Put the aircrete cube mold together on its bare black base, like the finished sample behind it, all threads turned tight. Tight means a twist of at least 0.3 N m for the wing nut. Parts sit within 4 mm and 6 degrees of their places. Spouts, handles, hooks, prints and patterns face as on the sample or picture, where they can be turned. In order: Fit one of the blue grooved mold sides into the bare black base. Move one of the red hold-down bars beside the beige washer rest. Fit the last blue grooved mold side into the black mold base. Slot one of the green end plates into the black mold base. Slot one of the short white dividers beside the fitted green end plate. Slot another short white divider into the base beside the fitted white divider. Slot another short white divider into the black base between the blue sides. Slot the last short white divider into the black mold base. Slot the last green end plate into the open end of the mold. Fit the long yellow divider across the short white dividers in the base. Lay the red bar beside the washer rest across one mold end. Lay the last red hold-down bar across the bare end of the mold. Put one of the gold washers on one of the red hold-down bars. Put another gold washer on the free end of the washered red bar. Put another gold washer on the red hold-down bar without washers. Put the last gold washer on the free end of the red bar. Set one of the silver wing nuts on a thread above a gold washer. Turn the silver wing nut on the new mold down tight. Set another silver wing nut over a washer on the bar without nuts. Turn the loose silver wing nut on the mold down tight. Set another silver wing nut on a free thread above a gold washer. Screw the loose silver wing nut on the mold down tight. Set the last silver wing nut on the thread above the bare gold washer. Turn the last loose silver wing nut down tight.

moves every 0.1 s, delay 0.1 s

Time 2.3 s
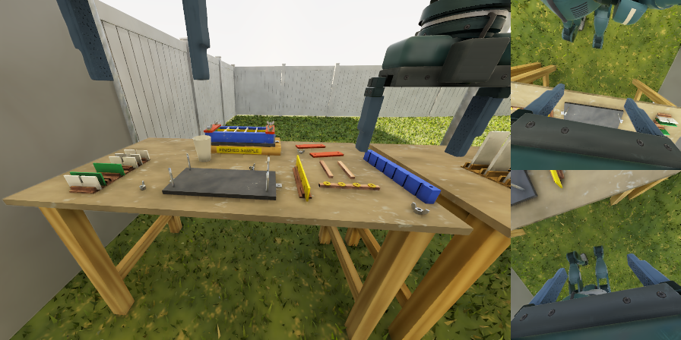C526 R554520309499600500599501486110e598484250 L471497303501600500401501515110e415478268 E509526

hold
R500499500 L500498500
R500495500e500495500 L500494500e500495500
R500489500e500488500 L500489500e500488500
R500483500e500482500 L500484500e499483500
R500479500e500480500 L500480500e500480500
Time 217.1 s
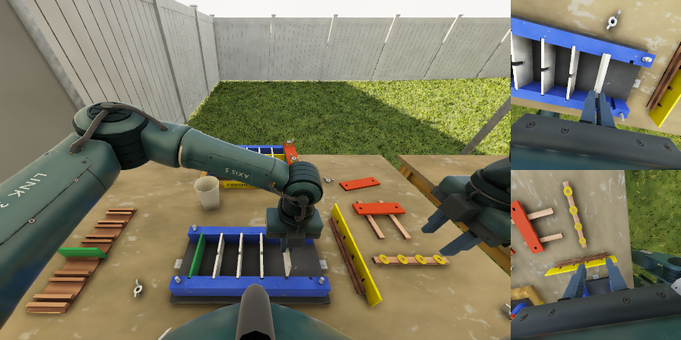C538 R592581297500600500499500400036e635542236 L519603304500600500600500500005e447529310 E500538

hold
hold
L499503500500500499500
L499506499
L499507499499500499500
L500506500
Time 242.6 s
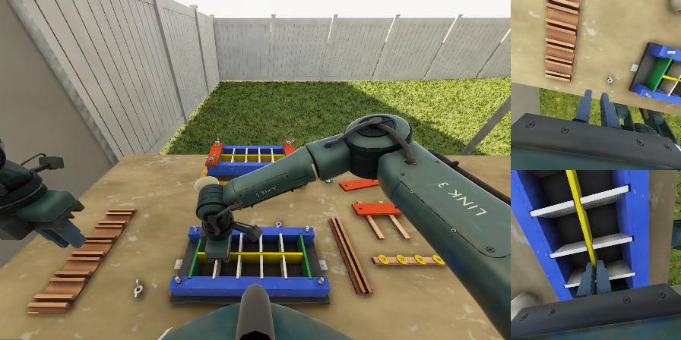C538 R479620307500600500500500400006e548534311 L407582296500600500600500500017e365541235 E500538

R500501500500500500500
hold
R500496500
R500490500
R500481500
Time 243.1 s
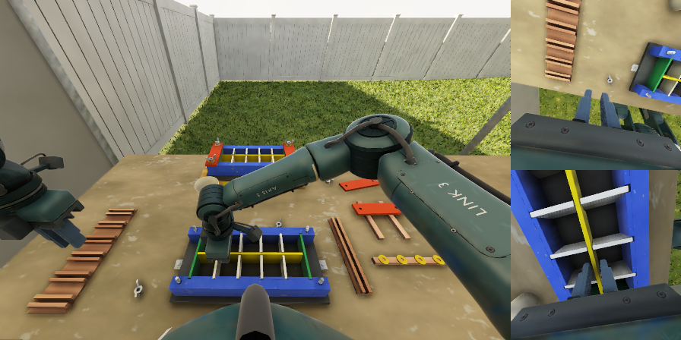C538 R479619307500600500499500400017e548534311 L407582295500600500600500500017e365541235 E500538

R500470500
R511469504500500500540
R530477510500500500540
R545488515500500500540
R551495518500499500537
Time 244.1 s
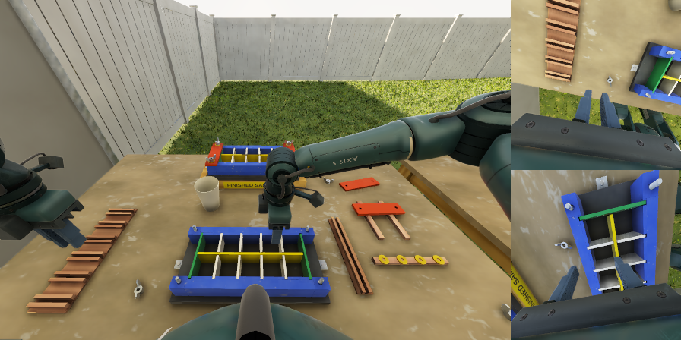C538 R515605320500600500500500400066e582524306 L407582295500600500600500500017e365541235 E500538

R551497518
R551498518
R551500519e532501478
R552503520500499500500e527502479
R552506519
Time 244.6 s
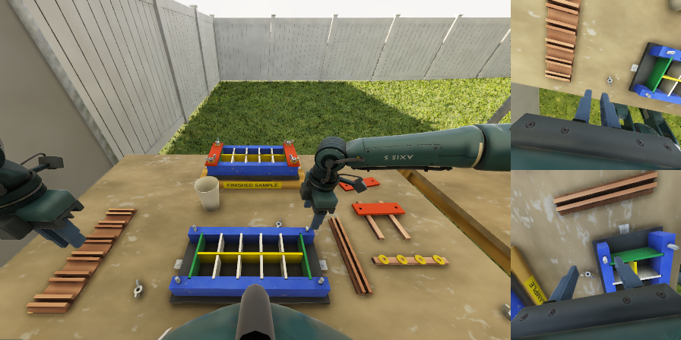C538 R544605330500600500501500400066e604526295 L407582295500600500600500500017e365541235 E500538

R550509518
R550511519
R550513519500499499500
R550514519
R550514519
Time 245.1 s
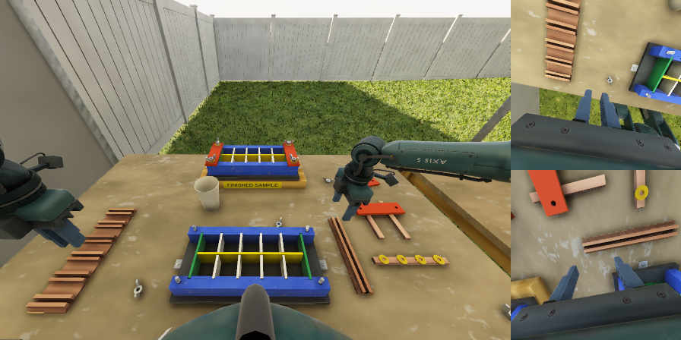C538 R572610340500600499503499400066e615530285 L407581296500600500600500500017e365541235 E500538

R550514519e506508494
R550515519501499500500e504508496
R549516518e501509500
R548516518e498510504
R544514517
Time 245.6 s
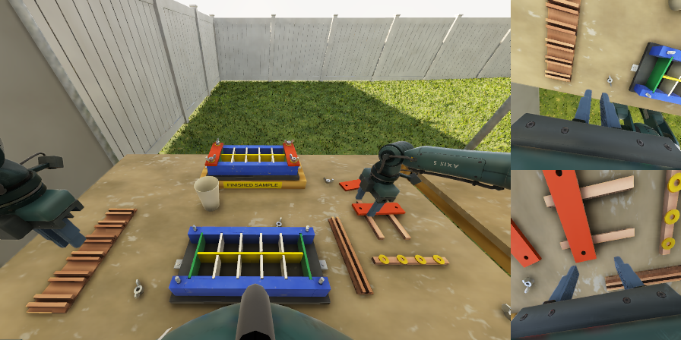C538 R599618350500600500504500400066e618535282 L407581295500600500600500500017e365541235 E500538

R535511514
R524508509
R513504505
hold
hold
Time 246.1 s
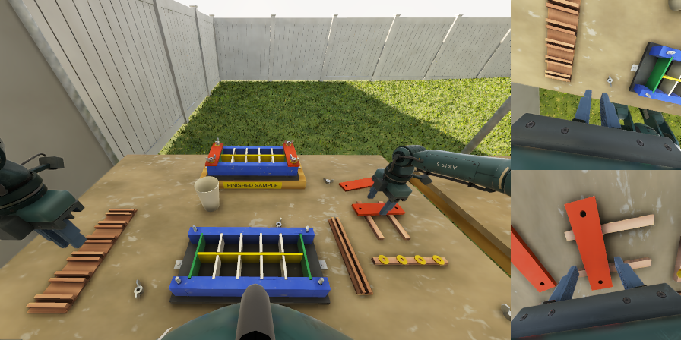C538 R613623355500600500504500400066e616541285 L407582295500600500600500500017e365541235 E500538

hold
hold
R504503501
R508506501
R510509501
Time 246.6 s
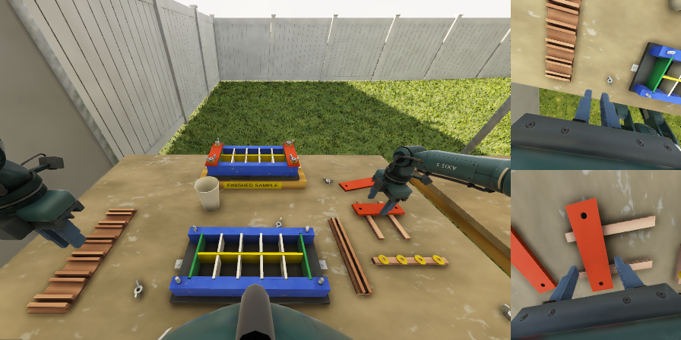C538 R614624355500600500504500400066e616541285 L407582296500600500600500500017e365541235 E500538

R510511501
R507511500
R502509500
R500505500
R500502500
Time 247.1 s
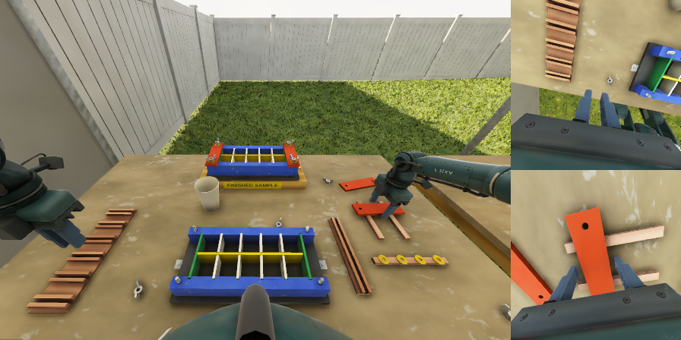C538 R617629355500600500504500400066e615544286 L407582295500600500600500500017e365541235 E500538

hold
hold
R500500500500500500460
R500500500500500500460
R500500500500500500460
R500500500500500500460
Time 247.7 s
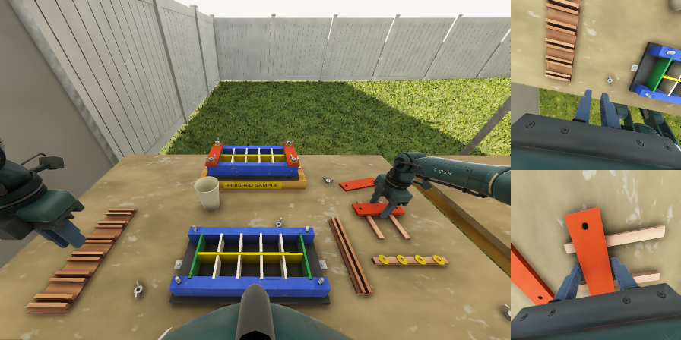C538 R617629355500600500504500400051e615544286 L407582295500600500600500500017e365541235 E500538

R500500500500500500490
R500500500500500500490
R500499500500500500490
R500494500
R499487499500499500500
R490480493500494500500
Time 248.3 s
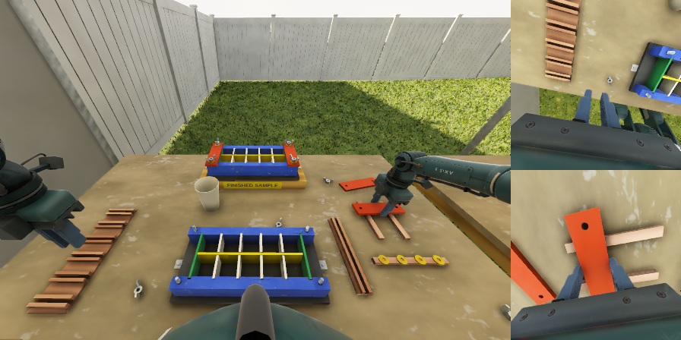C538 R617628355500600500504500400048e615544286 L407582295500600500600500500017e365541235 E500538

R479477485500487500500
R468479477500480500500
R460482471500476500500
R457484469500474500500
R457485470499473500500e507488487
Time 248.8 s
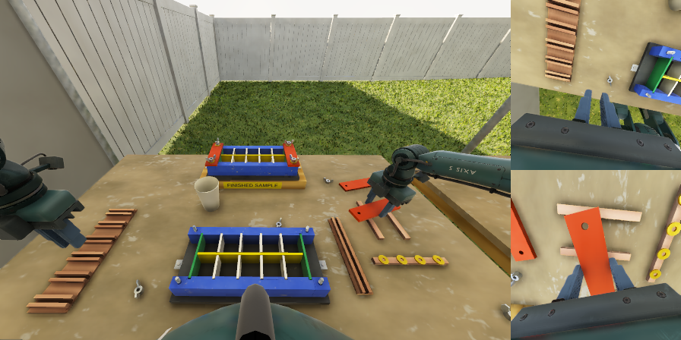C538 R602617345501600501535500406048e621537278 L407582295500600500600500500017e365541235 E500538

R457485470499473500500
R457484470499474500500
R457483470499474501500
R457485470499473501500
R456487470500473500500
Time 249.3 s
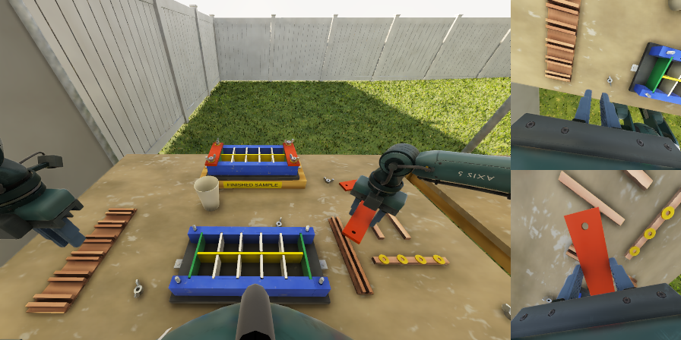C538 R579608329500600500575500434048e624532273 L407581296500600500600500500017e365541235 E500538

R456490469500473500500
R456493469499472500500e492493513
R457495469499473500500e487491518
R460497471499475500500e486492519
R465499475499478500500e484495520
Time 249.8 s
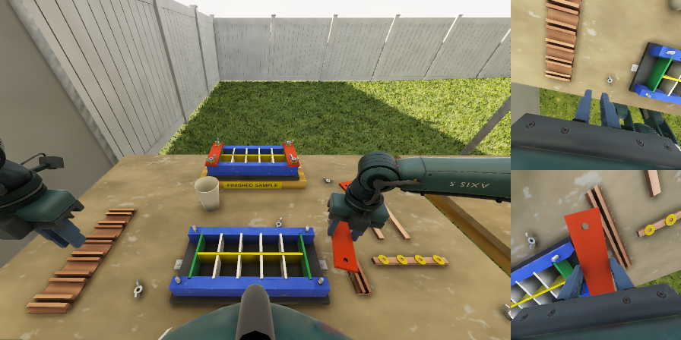C538 R556605313501600500598500479048e620529278 L407582295500600500600500500017e365540235 E500538

R476502483500485501500e486498515
R487506491500492501500
R495505496
R499501499500499500500
hold
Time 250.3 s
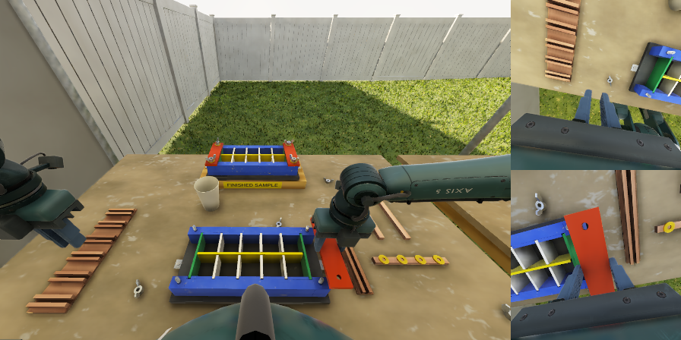C538 R546606306500600500600500499048e615528285 L407581295500600500600500500017e365541235 E500538

hold
R496501501
R491502502
R487503502
R485503502
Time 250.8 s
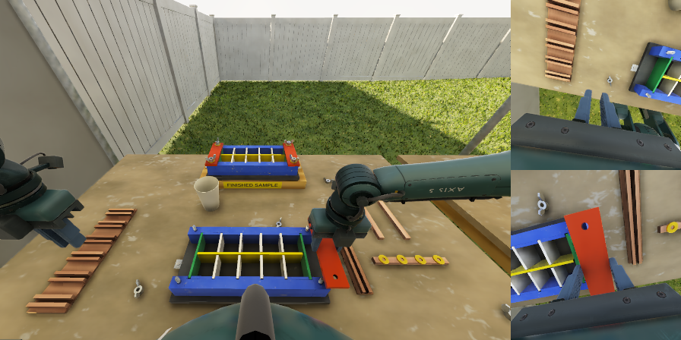C538 R544607307500600500600500499048e613528286 L407581295500600500600500500017e365541235 E500538

R487503502500500499500
R491503501
R496504500
R499504500
R500504500
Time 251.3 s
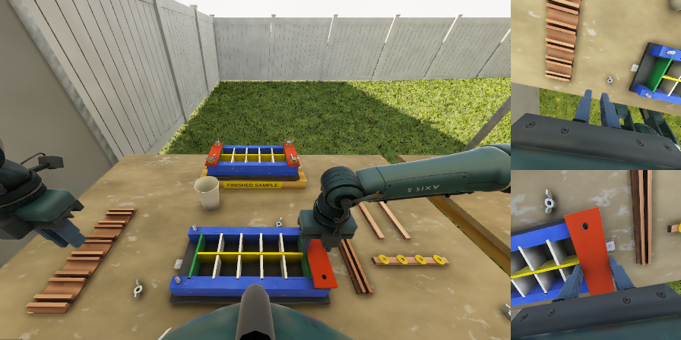C538 R539609307501600500600499499048e608529292 L407581295500600500600500500017e365541235 E500538

R500503500
hold
hold
hold
R501502499500500501500
R502505499501500501500
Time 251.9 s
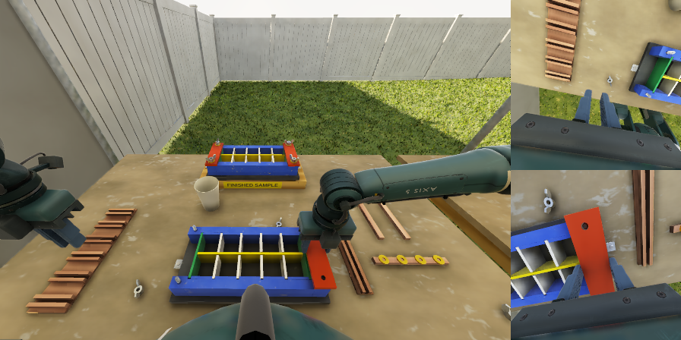C538 R539610307501600500600499500048e608529292 L407581295500600500600500500017e365541235 E500538

R502507499501500501500
R502507499501500501500
R502507499
R502507499500500499500
R502505500499500498500
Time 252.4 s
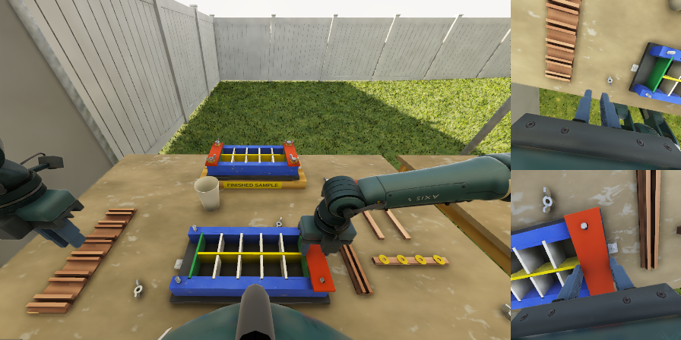C538 R539613307498600502600502500048e609532291 L407581295500600500600500500017e365541235 E500538

R501503500498500498500
R501502501
R501501501499500499500
hold
R501500500500500499500
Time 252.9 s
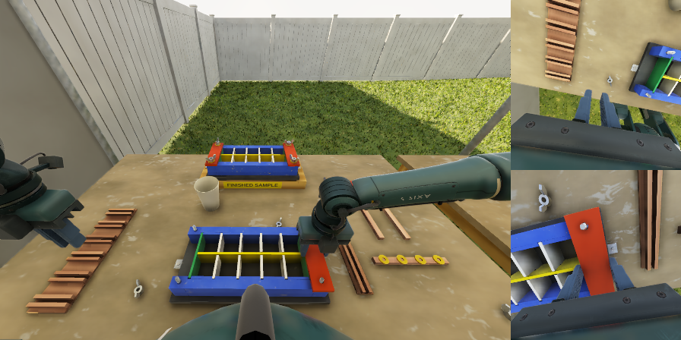C538 R539615307500600500600500500048e608532292 L407581295500600500600500500017e365541235 E500538

hold
hold
R501501500500500499510
R501501500500500499509
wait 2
R499497500
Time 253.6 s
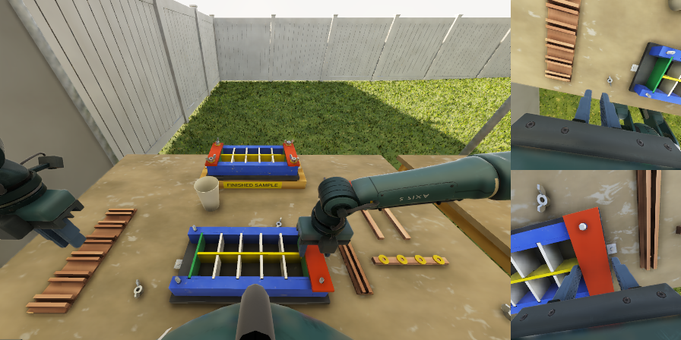C538 R539615307501600500600499500057e607532293 L407581295500600500600500500017e365541235 E500538

R499493500
R500484500
R501475500e504484494
R500465500
R500459500
